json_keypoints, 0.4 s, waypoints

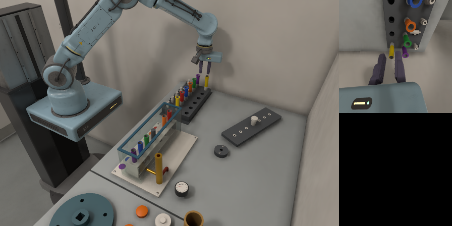R 535 351 971, 0 0 -100, -97 -23 0, 22. Camera 857 -538 1464, -38 69 -62, 88 48 0
{"arm": {"points": [535.2, 351.5, 1090.5, 555.1, 355.8, 970.5, 514.7, 346.3, 970.6]}}

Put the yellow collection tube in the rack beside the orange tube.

{"arm": {"points": [536.7, 390.3, 1070.0, 556.4, 396.3, 950.0, 516.3, 385.7, 950.0]}}
